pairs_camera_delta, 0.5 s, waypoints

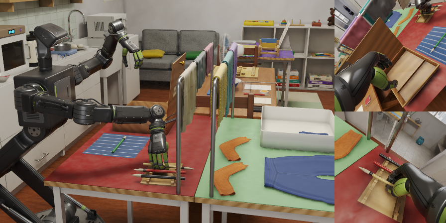R -4 222 1691, 21 94 27, -10 29 -95, 4, tips 16 37 123, 21 57 126, 4 56 124, -13 53 122, -27 55 110. L -191 -244 2208, 1 95 31, -84 -16 52, 50, tips 15 -14 124, 21 -79 126, 4 -80 126, -12 -80 122, -28 -81 109. Base. Camera 1527, -1 -95 -30

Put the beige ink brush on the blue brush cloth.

R: position x=-1 y=-12 z=-3 rotation rx=+0.2 ry=-0.2 rz=+0.0 grip=-4 thumb thumb_x=+0 thumb_y=+10 thumb_z=-3 index index_x=-1 index_y=-9 index_z=-3 middle middle_x=+0 middle_y=+0 middle_z=+0 ring ring_x=+1 ring_y=-1 ring_z=-1 little little_x=+0 little_y=-1 little_z=+0 | L: position x=+0 y=+0 z=+0 grip=+1 thumb thumb_x=+0 thumb_y=+0 thumb_z=+0 index index_x=+0 index_y=+0 index_z=+0 middle middle_x=+0 middle_y=+0 middle_z=+0 little little_x=+0 little_y=+0 little_z=-1 | base forward=+0 left=+0 turn_left=+0.0
